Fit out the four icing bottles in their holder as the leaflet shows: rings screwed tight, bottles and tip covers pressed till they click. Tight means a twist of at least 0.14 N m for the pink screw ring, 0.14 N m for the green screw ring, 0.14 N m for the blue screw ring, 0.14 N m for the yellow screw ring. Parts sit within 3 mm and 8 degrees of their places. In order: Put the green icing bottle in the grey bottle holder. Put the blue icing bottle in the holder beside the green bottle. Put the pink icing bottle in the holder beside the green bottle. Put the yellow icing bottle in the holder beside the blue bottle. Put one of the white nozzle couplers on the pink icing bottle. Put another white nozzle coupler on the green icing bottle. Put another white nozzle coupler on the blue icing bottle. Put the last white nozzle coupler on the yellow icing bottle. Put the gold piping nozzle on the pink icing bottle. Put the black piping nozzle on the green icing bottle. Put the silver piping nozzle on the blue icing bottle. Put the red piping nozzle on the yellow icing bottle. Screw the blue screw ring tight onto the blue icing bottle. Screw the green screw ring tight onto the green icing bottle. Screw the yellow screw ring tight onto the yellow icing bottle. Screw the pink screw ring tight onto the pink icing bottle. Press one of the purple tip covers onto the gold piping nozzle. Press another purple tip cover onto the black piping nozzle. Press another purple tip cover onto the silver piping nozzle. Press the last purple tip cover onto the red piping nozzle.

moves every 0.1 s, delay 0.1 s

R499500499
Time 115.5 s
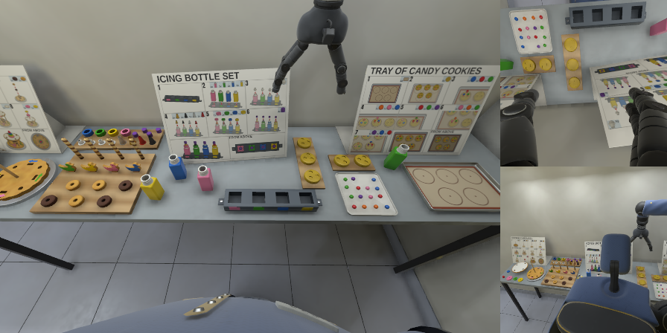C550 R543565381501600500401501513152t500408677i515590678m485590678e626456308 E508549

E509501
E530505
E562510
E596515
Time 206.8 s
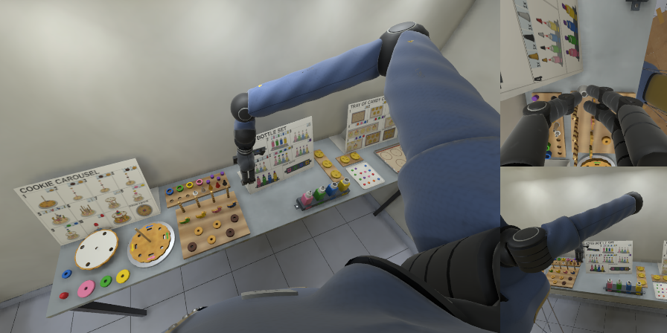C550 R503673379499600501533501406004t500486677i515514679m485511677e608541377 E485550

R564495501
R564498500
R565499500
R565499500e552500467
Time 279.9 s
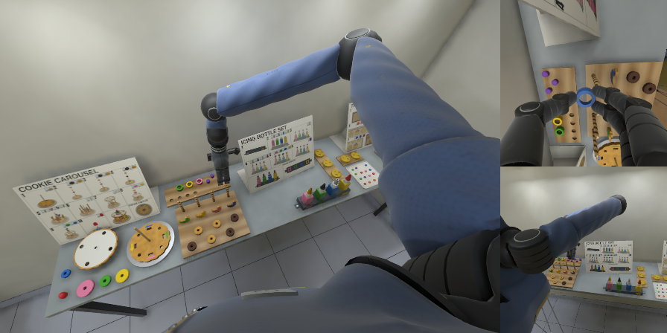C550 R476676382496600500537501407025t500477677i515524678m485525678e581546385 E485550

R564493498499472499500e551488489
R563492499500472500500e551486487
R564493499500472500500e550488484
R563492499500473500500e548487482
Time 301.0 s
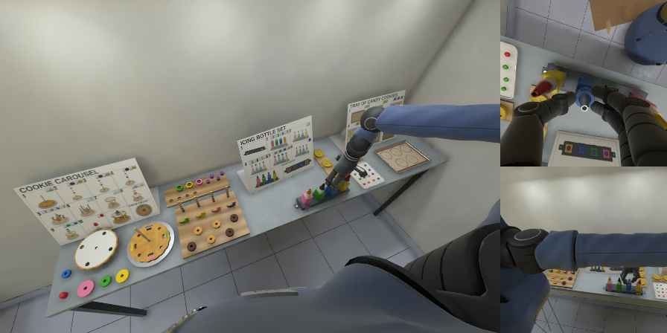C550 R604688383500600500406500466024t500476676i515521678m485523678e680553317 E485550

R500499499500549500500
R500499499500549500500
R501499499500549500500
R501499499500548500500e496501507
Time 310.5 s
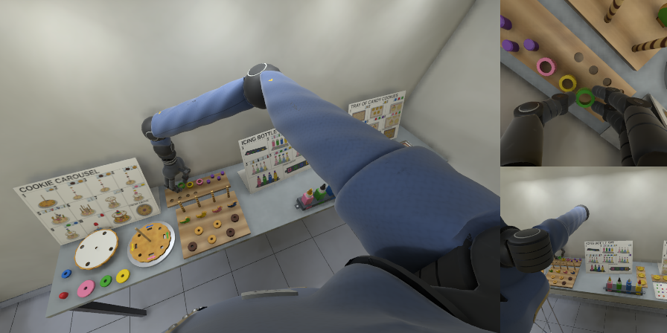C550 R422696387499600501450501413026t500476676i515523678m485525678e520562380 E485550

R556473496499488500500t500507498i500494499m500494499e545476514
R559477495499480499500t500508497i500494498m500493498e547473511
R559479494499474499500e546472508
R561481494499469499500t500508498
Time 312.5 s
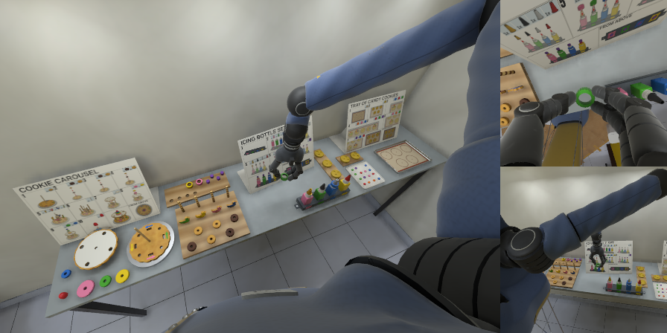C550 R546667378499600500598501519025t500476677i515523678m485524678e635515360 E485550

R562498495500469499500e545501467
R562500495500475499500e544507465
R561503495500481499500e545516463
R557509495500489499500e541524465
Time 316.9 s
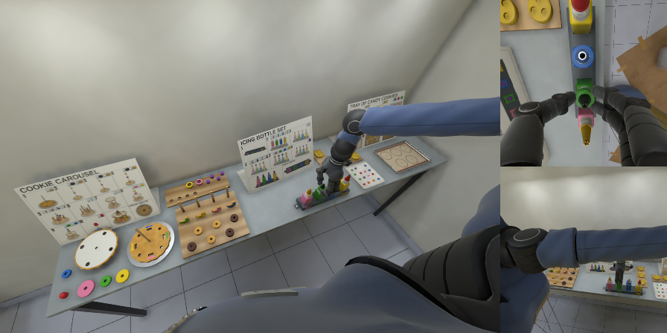C550 R588687377499600500500500400024t500476676i515522678m485524677e674550327 E485550

R503499500500549499500
R503499499500549499500e497501505
R503499499501549500500m500491498
R503499499501549500500
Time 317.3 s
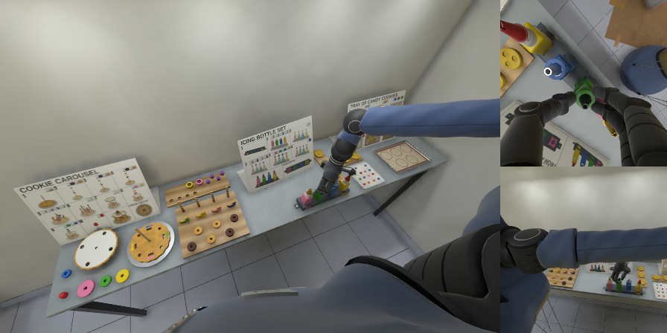C550 R588687377499600500442500418024t500477676i515523678m485525678e674552325 E485550

R502499498500550500500i500491497m500490497e495502506
R502499499500550499500
R502499499500549499500
R502499498500549500500
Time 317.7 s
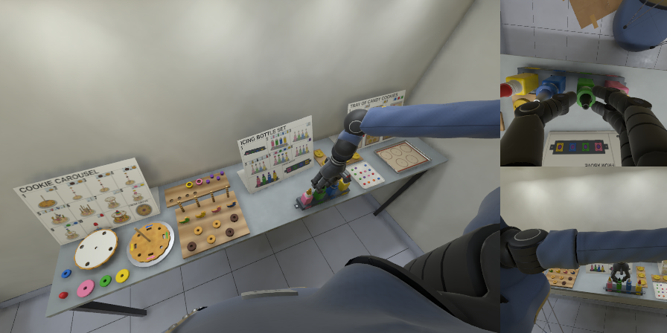C550 R588687376500600500401500485024t500477676i515524678m485525678e675552325 E485550

R501499499500550500500e496501506
R501499499500549500500
R501498499500549499500
R501498499500549499500
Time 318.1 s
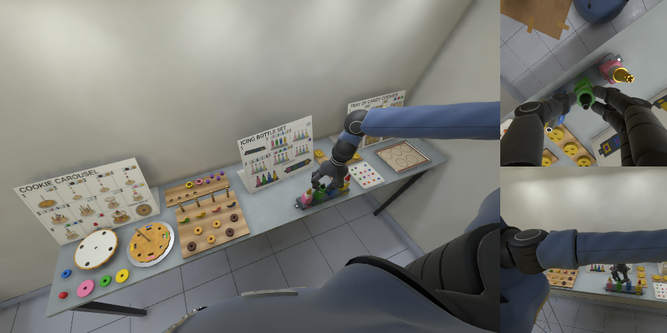C550 R588687376500600500416500554024t500477676i515524678m485524678e675553325 E485550

R501499499500550500500e494502507
R501499500500549500500
R501498500500549500500
R501498500499549500500
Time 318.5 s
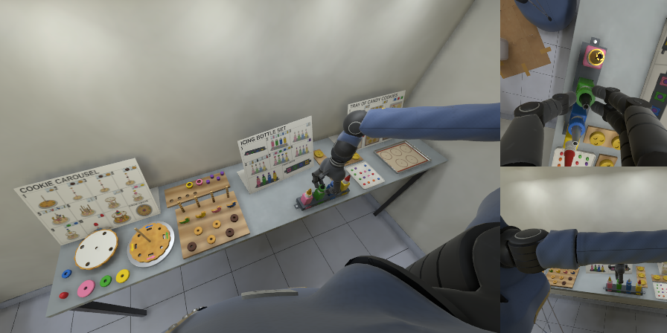C550 R588687376500600500463500593024t500477676i515523678m485524677e675555324 E485550

R501498500499547500500e494501508
R501498500500540499500
R502498500500530499500
R502498500500516500500
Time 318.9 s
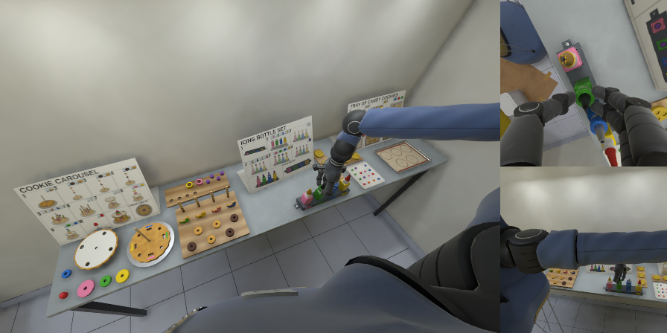C550 R587687376500600500519500598024t500476676i515522678m485523677e674555325 E485550

Rm500493499
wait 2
Rt500508497i500495498m500495498
Rt500502500i500499500m500499500
Rt500499500i500501500m500501500
Rt500498500i500503500m500503500
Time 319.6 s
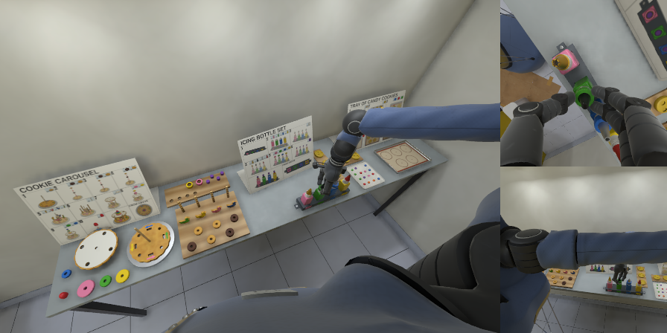C550 R587687376500600500523500597027t500474677i515523678m485523678e675555325 E485550

Rt500497500i500504500m500504500
hold
Rt500498500i500503500
hold
Rm500501500
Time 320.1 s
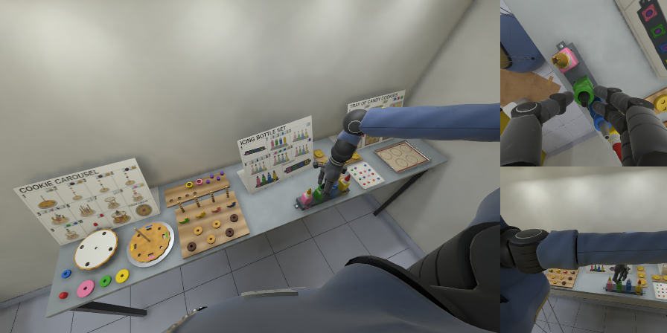C550 R588687376500600500524500597034t500471677i515528678m485527678e675555324 E485550

Rm500501500
R500499499500497500500
R500498499500486500500m500501500
R500496499501474500500
R500496498501463500500e495496507
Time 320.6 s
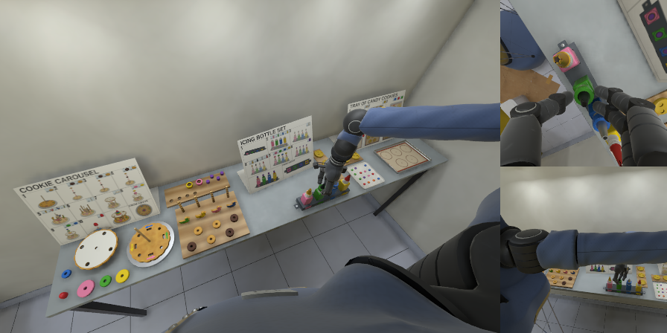C550 R588686376500600500504500600035t500470677i515528678m485528678e675555324 E485550

R501496498500455500500
R500497499500452500500
R500499499500452500500
R501500499501452500500
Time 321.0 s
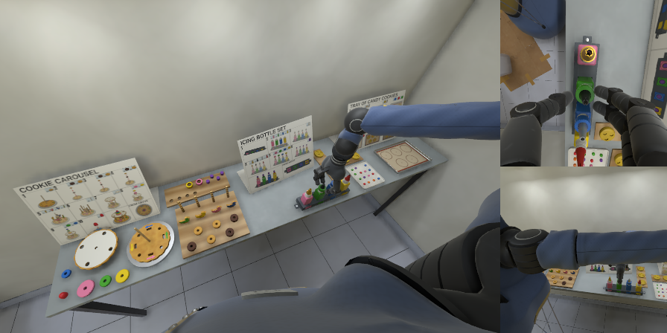C550 R588685376500600500440500580035t500470677i515528678m485528678e675554324 E485550

R501499500501452500500e494497508
R500499500500452499500
R499499500500453499500
R500500499500452500500
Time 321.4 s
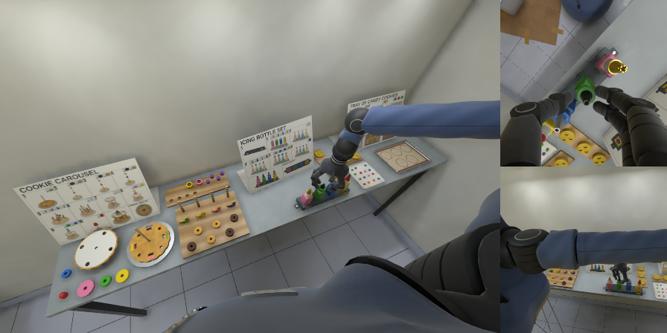C550 R588685376500600500405501530035t500470677i515528678m485528678e674553325 E485550

R500499499501452500500e496498506
R500499499501452500500
R499499500500453500500
R499500500500452500500e494499509
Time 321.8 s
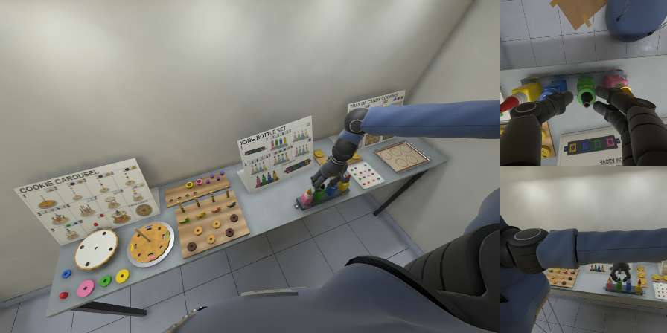C550 R588686377500600500411500454035t500470677i515528678m485528678e675552325 E485550

R499499500501452500500
R500499499501453500500
R499499499500452500500e494497509
R499500499500452500500
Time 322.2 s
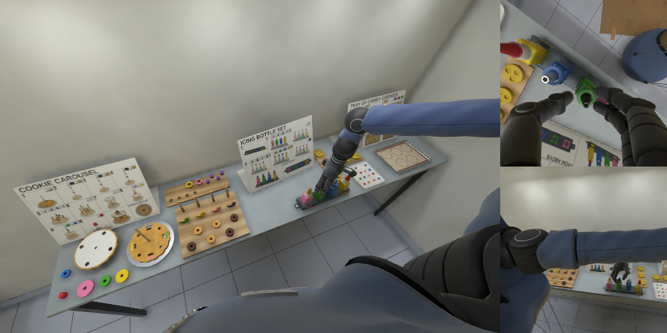C550 R588685377500600500463500407036t500470677i515528678m485528678e674551325 E485550

R498501500501452500500
R499503499501453500500
R499502499500460500500e492499511
R499502499500469500500t500505499i500496500m500496500
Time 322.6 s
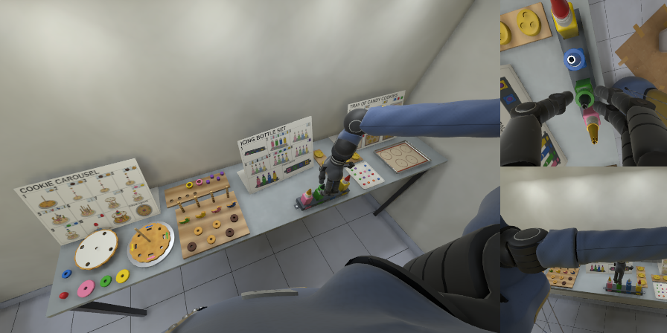C550 R588687377500600500522500403036t500470677i515528678m485528678e674551326 E485550

R499501499501483500500t500506499i500495500m500495500
R500500498501494500500t500506500m500495500
Rt500505500i500495500m500500499
Rt500499500i500495500m500501500
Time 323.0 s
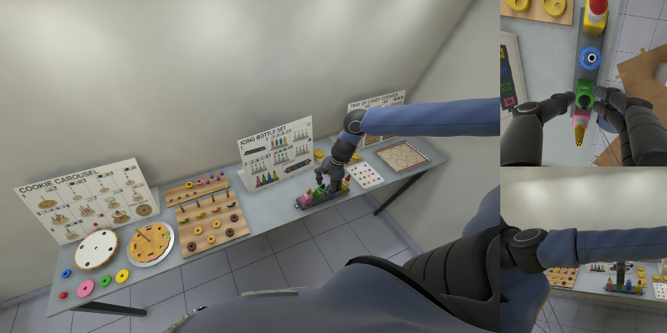C550 R588687377499600500543501410027t500475677i515523678m485526678e674550326 E485550

hold
Rt500502499i500501500
Rt500508498i500498499m500496499
Rt500511497i500496498m500493498
Rt500509498m500495499
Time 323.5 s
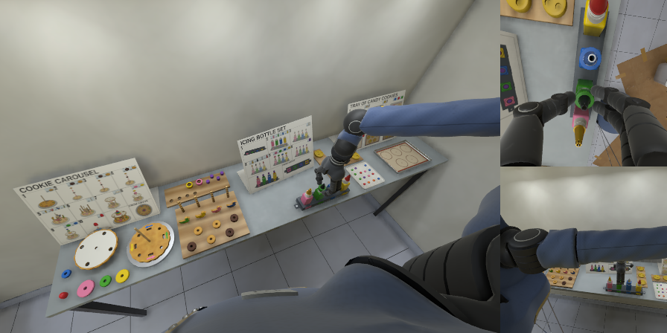C550 R588687377499600500543501410025t500476677i515521678m485526678e674550326 E485550

R500499498500502500500t500509497i500495498m500494498
R500499498500512500500t500509497i500494498m500493498
R500499498499524500500t500511496
R500499498499536500500t500512496i500493498m500491497e494501508
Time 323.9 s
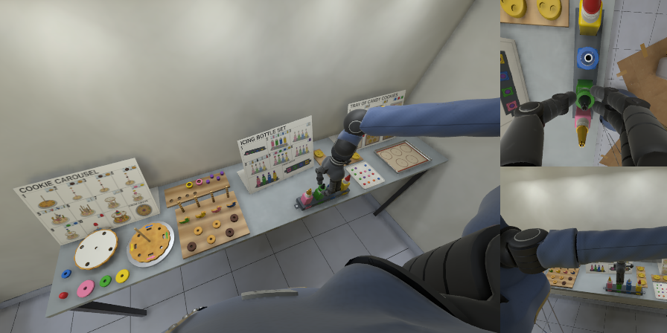C550 R588687377499600500520500402024t500476676i515520677m485526678e674551326 E485550

R500499498500544500500
R500499498500548500500
R500499498500548500500i500492498e494503507
R500499499500549500500
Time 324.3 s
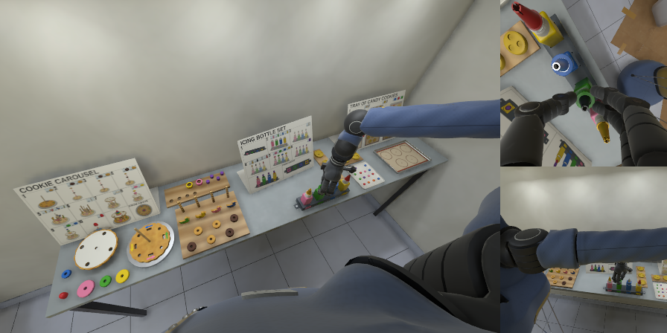C550 R588687377500600500461500408024t500477676i515521677m485526678e674552325 E485550

R500499499500549500500
R500499499499549500500
R500499500499549500500e495500508
R500499500500548500500
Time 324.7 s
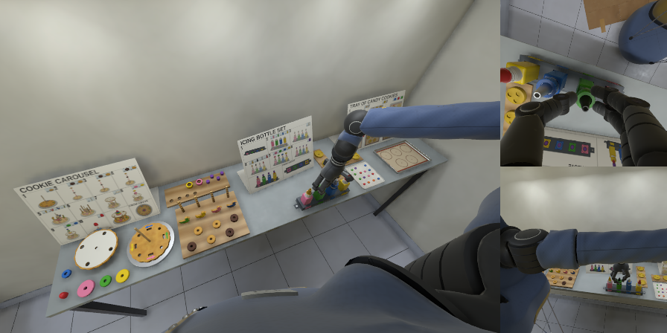C550 R588687376500600500406500465024t500478676i515522678m485527678e674552325 E485550

R500499501500548500500
R500499501500549500500
R500499501500549500500e495501507
R501499502500549499500
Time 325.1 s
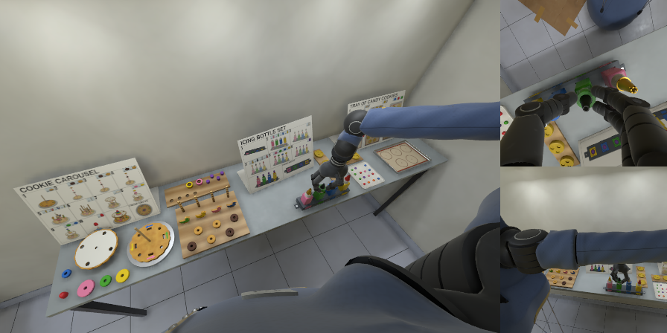C550 R588687376500600499406500535024t500478676i515522678m485527678e675553325 E485550

R501499502500549499500
R501499502501549500500
R502499502501549500500
R502499502500549500500e496500506
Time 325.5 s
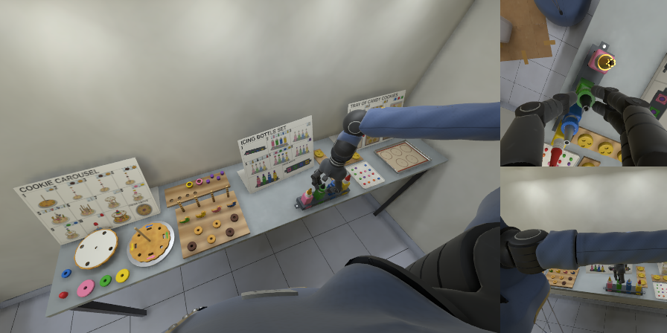C550 R588687375500600500444500583024t500478676i515522678m485526678e675555325 E485550

R503499503500549499500
R503499503500548499500
R504500501501543499500
R504500501501535500500
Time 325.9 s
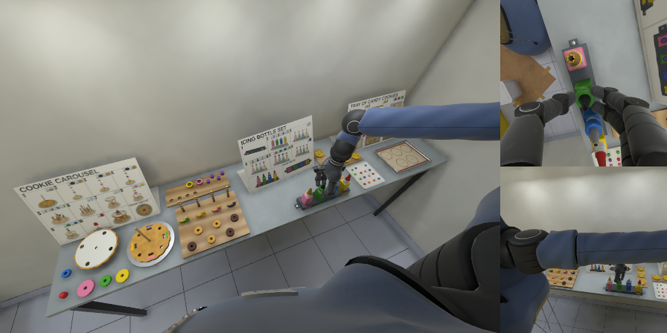C550 R587687376500600499509501600024t500476677i515520678m485525677e675555325 E485550

R505499500500521500500
R505499500
hold
hold
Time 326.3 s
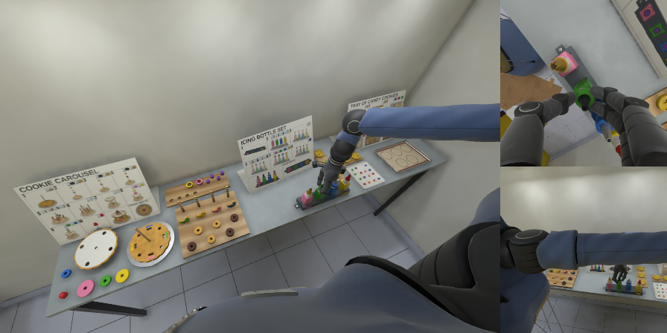C550 R587687376499600499528501596024t500475677i515520678m485524677e675556325 E485550

Rt500507498i500495498m500496499
Rt500501500i500499500m500499500
Rt500499500i500501500m500501500
Rt500498500i500503500m500503500
Rt500497499i500504500m500504500
Rt500497499i500504500m500504500
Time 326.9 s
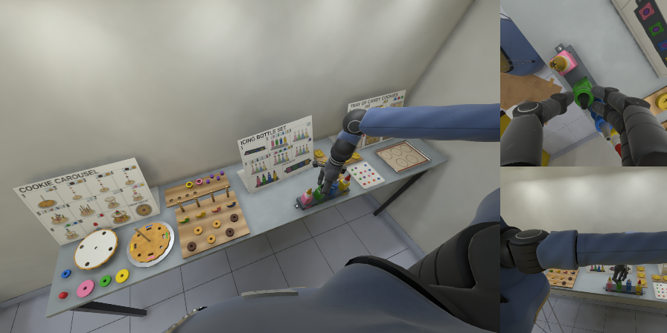C550 R588687376500600499528501596032t500471677i515524678m485527677e675555324 E485550

Rm500501500
Rm500499500
R500499499501496500500i500503500m500499500
R500498499501485500500e495497507
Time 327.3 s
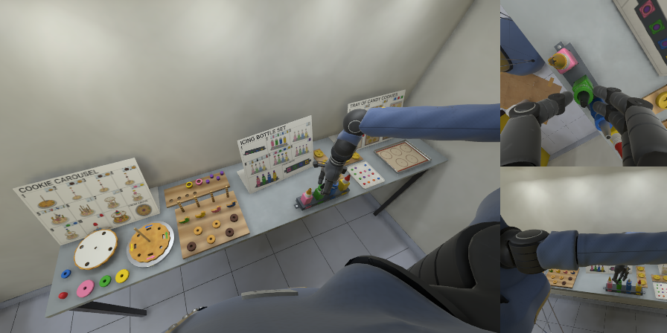C550 R588687376500600500526500597034t500470677i515526678m485527677e675555324 E485550

R500496498500473500500m500501501
R499495499500461500500
R500497499500455500500
R501498499501452500500e495497507
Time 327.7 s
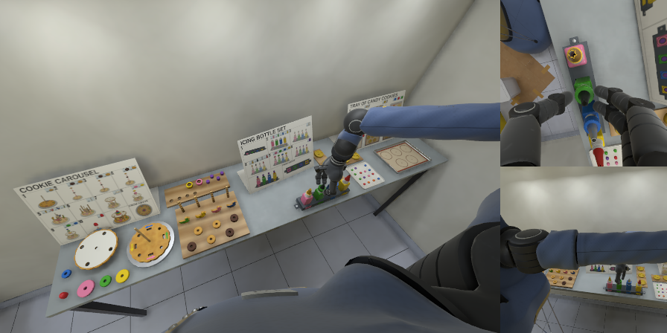C550 R588686376500600500466500594036t500470677i515528678m485529678e675555324 E485550

R501499499501453500500
R500499499501452500500
R500499499500452499500
R500499499500453499500
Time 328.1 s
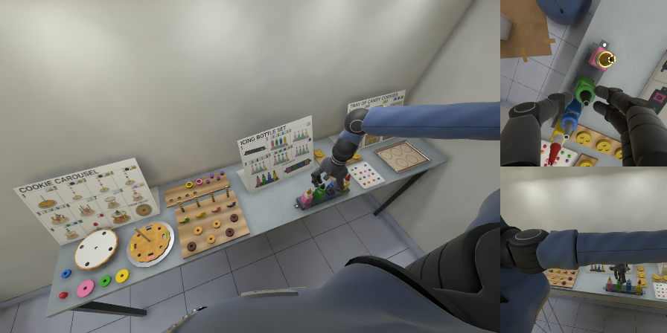C550 R588686376500600500413500549036t500470677i515528678m485529678e675553324 E485550

R500499499500452500500e495496508
R500500499500452500500
R500499500501452500500
R500500499501453500500
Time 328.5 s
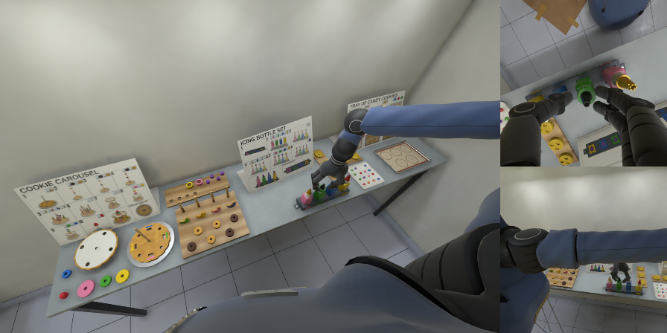C550 R588686376500600500400500490036t500470677i515528678m485529678e675553325 E485550

R500499500500452500500e495498508
R499499500500452500500
R499499500501452500500
R499499499501453500500e494499508
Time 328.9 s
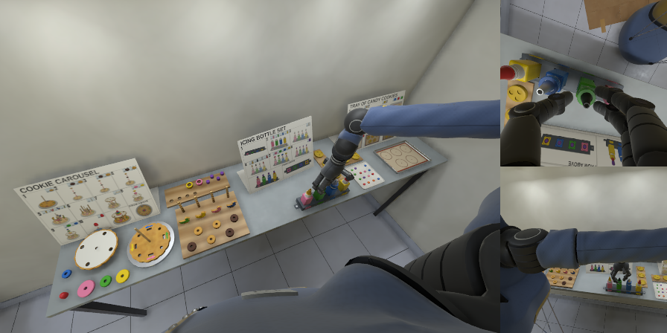C550 R588686377500600500431500427036t500470677i515528678m485529678e675552325 E485550

R499499499501453500500
R499499499500453500500
R499500499500453500500e493498510
R499500499501452500500
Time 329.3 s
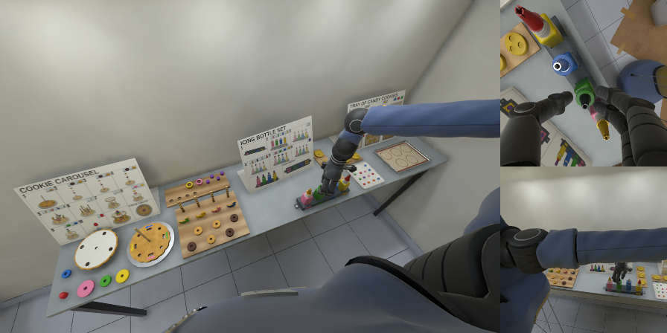C550 R588686377499600499493499400036t500470677i515528678m485529678e674551326 E485550

R498499500501451500500
R499499499501450500500e492497510
R499500499501451500500
R499501499501452500500
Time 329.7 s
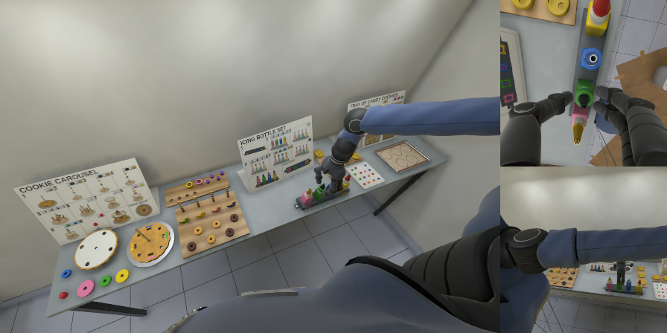C550 R588686377499600500561500421036t500470677i515528678m485529678e674549326 E485550

R499502497500455500500
R499503498500463500500
R499502499500475500500t500505500i500494500m500494500e493499510
R500501499500488500500
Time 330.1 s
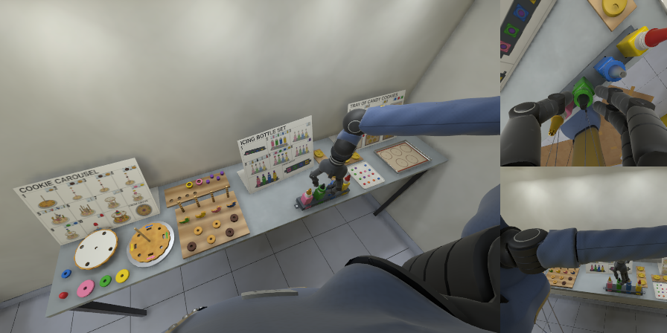C550 R588687377500600499593500464035t500471677i515528678m485528678e673550327 E485550

Rt500505500i500494500m500494500
R500499498501500500500t500499500i500494500m500494500
Ri500494500m500499500
Ri500494500
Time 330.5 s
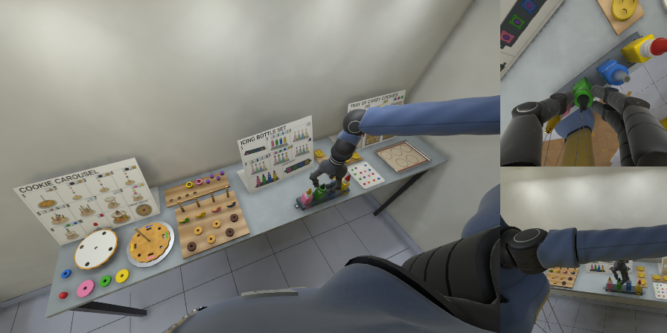C550 R588687377499600500594501467028t500471677i515520679m485523679e673549327 E485550

Rt500502499i500499499m500497499
Rt500508498i500496498m500493498
Rt500513497i500493497m500489497
Rt500512497i500491497
R500499499500505500500
R500500499500516500500t500511496m500489496
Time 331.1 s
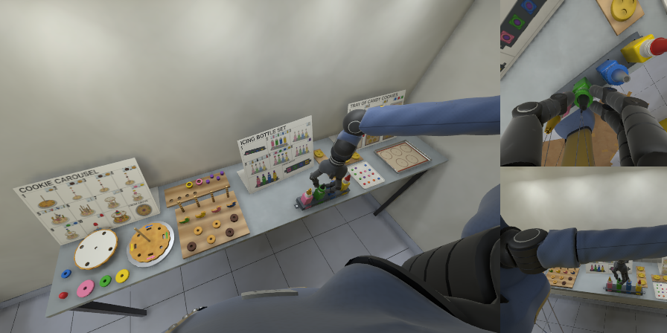C550 R588687377499600500592501461024t500474677i515519678m485522679e673549327 E485550

R500500499500529500500
R500499499499540500500e495502507
R500499500499546500500t500513496i500490497m500488496
R500499500500548499500t500515495i500489496m500487496
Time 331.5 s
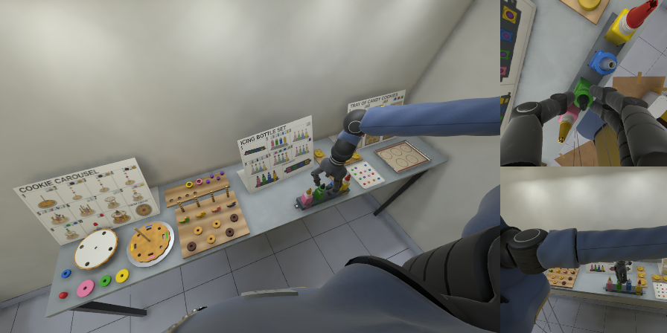C550 R588687377499600499562500421024t500474676i515519678m485522678e673550327 E485550

R501499500500548499500i500488496m500485495e495502507
R501500500500549500500
R501500500500549500500
R501499500500549500500e497501505
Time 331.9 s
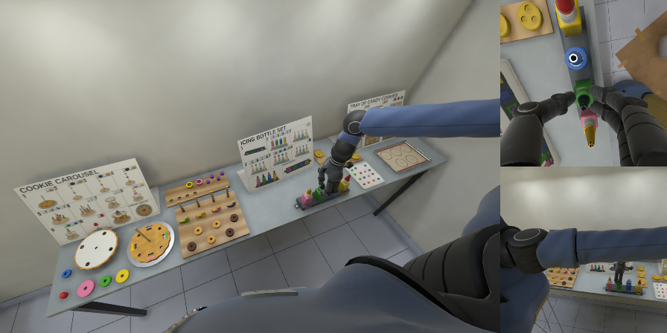C550 R588688377500600500495500400023t500475676i515519678m485523679e674552326 E485550

R501499500500548500500
R501499501500549500500
R501500501500549499500
R502499501500549499500e496503506
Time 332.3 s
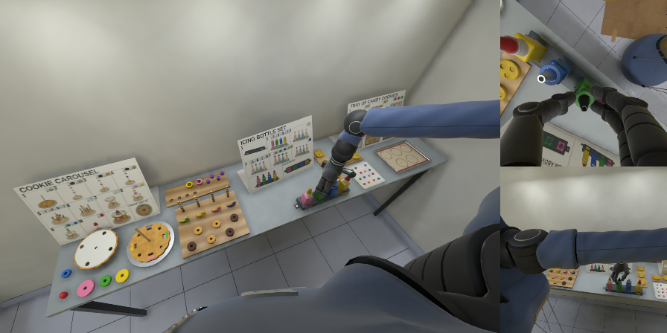C550 R588687376500600500430500428023t500476676i515520678m485523679e674553326 E485550

R502499501500548500500
R502500501501549500500i500486495m500482494e496501505
R502500500501549499500
R502499501500548499500
